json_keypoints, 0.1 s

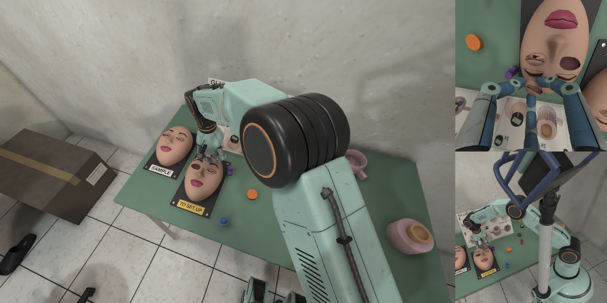R 405 404 106, -6 -12 -99, 43 89 -13, 24, tips 0 -19 147, 17 10 147, -18 11 146. Base. Camera 42 233 707, 55 18 -82, 31 -95 0
{"arm": {"points": [412.0, 418.1, 224.7, 395.7, 384.3, 108.7, 414.4, 423.6, 102.9], "thumb": [0.0, -18.8, 146.6], "index": [17.5, 9.6, 146.7], "middle": [-18.2, 10.7, 146.2]}, "base": [0.0, 0.0, 0.000]}

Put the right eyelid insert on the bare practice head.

{"arm": {"points": [396.2, 451.2, 230.2, 383.9, 420.0, 114.1, 388.4, 448.7, 109.6], "thumb": [0.0, -13.1, 144.1], "index": [9.3, 5.4, 143.5], "middle": [-11.6, 8.4, 143.4]}, "base": [0.1, 0.1, 0.000]}
